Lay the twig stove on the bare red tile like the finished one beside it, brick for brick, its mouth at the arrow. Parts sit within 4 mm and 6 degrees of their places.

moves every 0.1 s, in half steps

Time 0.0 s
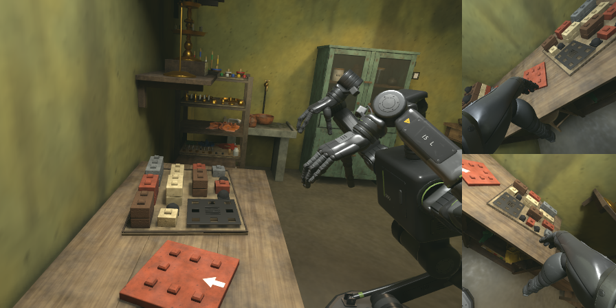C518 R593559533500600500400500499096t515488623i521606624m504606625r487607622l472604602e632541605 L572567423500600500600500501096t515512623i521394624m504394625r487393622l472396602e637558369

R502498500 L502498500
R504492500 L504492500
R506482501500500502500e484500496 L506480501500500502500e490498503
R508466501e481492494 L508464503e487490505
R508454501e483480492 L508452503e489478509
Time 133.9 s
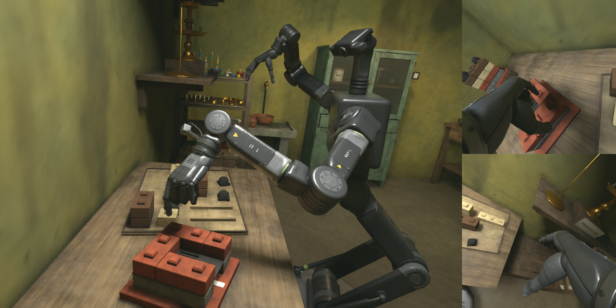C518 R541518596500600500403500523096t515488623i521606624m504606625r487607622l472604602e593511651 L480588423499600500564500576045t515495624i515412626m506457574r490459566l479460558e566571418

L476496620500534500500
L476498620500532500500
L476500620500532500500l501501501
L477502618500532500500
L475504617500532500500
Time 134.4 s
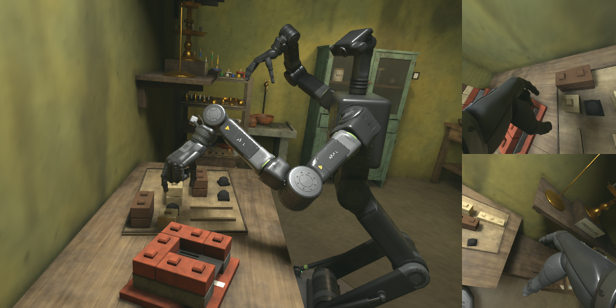C518 R541518596500600500403500523096t515488623i521606624m504606625r487607622l472604602e593511651 L474589453500600500584500555045t515494624i515412626m506457574r490460566l479461560e555575430

L475506617502532500500
L477510616502532500500
L477512618500534500500
L478514614500532500500e468502556
L478514610500530500500
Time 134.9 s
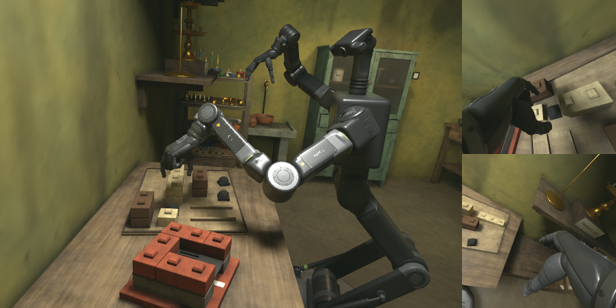C518 R541518596500600500403500523096t515488623i521606624m504606625r487607622l472604602e593511651 L467592482501600500596499529045t515494624i515412626m506457574r490460567l479461560e546578445

L483516592500526500500
L486518577500522502500
L490518551501514502500
L495516532502508500500
L499510512
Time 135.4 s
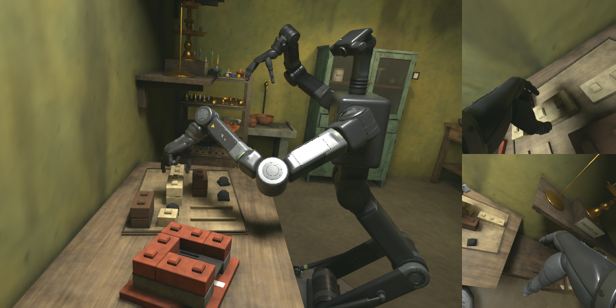C518 R541518596500600500403500523096t515488623i521606624m504606625r487607622l472604602e593511651 L463597500500600500599500513045t515494624i515412626m506457574r490460567l479461560e543579455

hold
hold
hold
L500514498500500502500
L500532498
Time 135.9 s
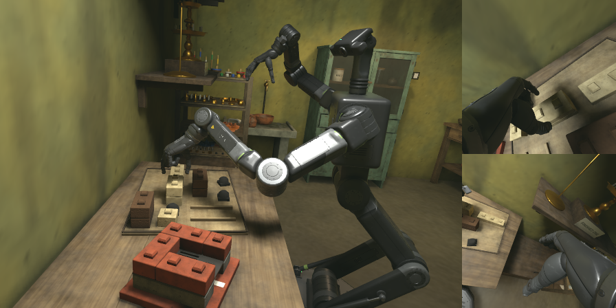C518 R541518596500600500403500523096t515488623i521606624m504606625r487607622l472604602e593511651 L463598500500600500599500513045t515494624i515412626m506457574r490460567l479461560e543580455

L500544498
L502542500
L502534500
L502524500
L502512500
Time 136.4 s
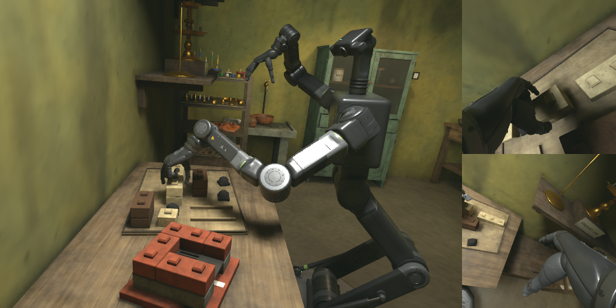C518 R541518596500600500403500523096t515488623i521606624m504606625r487607622l472604602e593511651 L463608500500600500599500513045t515494624i515412626m506457574r490460567l479461560e546584455

L502506500
hold
hold
hold
L502500500t500498500i500502500
Lt500492500i500507500
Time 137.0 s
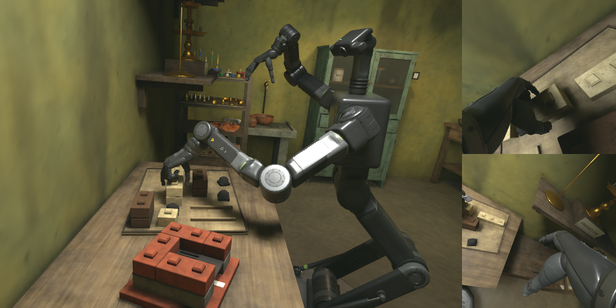C518 R541518596500600500403500523096t515488623i521606624m504606625r487607622l472604602e593511651 L463609500500600500599500513043t515493624i515413626m506457574r490460567l479461560e546584455

L502500499t500489500i500511500
L502500499t500495500i500505500m500500499r500500499l500500499
L502498499t501480497i502519497m500500497r500500497l500499498
L502496500t503463490i504536490l500500497
L502494500t504454485i506545484m500500497r500500497l501500497
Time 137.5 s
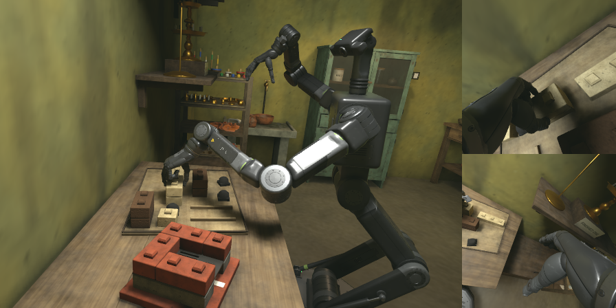C518 R541518596500600500403500523096t515488623i521606624m504606625r487607622l472604602e593511651 L463610500500600500599500513032t515485624i515420625m506457572r490460564l479461557e546584455

L500490500t504457486i506543485m500500497r500500497l501500497
L500482498i506543485m500500497r500500497
L502472492t502463489i506537489m500500497r500500497l500500498
L504462474500494502500t501472493i505530493m500500497r500500497l500500498
L509456455500486502500t500479496i502522496m500500497l500499498
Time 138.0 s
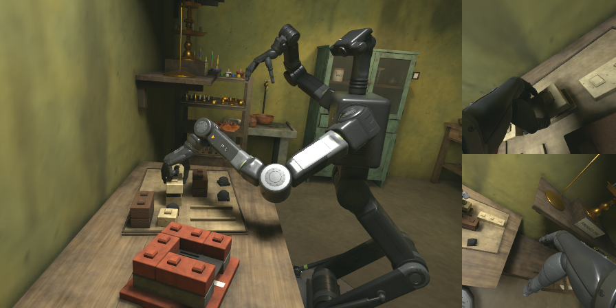C518 R541518596500600500403500523096t515488623i521606624m504606625r487607622l472604602e593511651 L463605497500600500599501515032t516486625i514420625m506457567r491460559l479461554e546583454

L510452432502480500500t499485498i503517498m500500497r499499497l500499498
L512454414500476500500t499488499i502513499m500500497e509480455
L513460400500472500500t499489499i501511499m500499498l500499499e514480448
L514464395500470500500t501484498i502515498r500499499e516482448
L515468393500468500500t502476496i502523496r500498499e519484453
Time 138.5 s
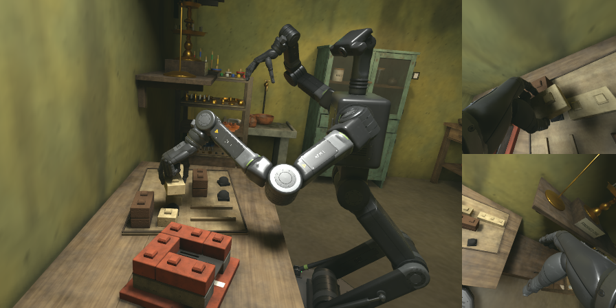C518 R541518596500600500403500523096t515488623i521606624m504606625r487607622l472604602e593511651 L466596474499600500593501537034t514487625i515420626m506456563r490458557l479459552e549579442

L515472391500468500500t503468492i503530492m500499500e521482456
L515474393500468500500t503467492i503532492l500499499e520482457
L515476391498468500500e520482457
L515478391498468500500t502470493i503530493e519482461
L515478391500468500500t502472494i503527494m500500499e521480464
